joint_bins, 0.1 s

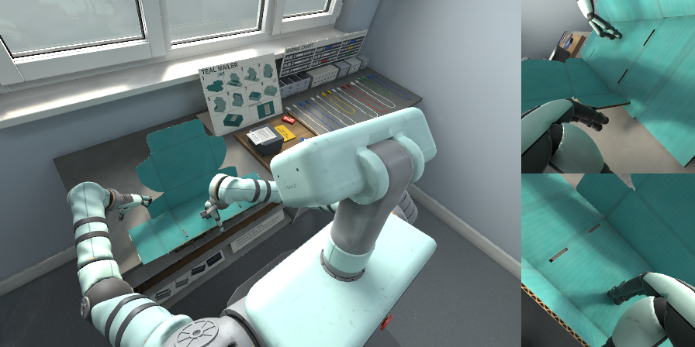R joints 51 18 -47 103 78 -131 117, 431 -4 754, -40 6 -92, 92 -5 -40, 81, tips 13 -7 104, 18 88 105, 3 88 105. L joints 56 28 -16 57 100 -97 -55, 618 187 750, 18 0 -98, 4 100 1, 81, tips 13 10 103, 18 -88 105, 3 -89 106. Torso joints 181. Base. Camera 58 243 1537, 44 -50 -75, -63 -76 14

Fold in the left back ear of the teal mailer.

128 128 128 128 128 128 128 255 128 128 128 128 128 128 128 129 127 121 132 127 146 131 125 139 255 128 128 128 128 128 128 128 128 128 128 128 128 128
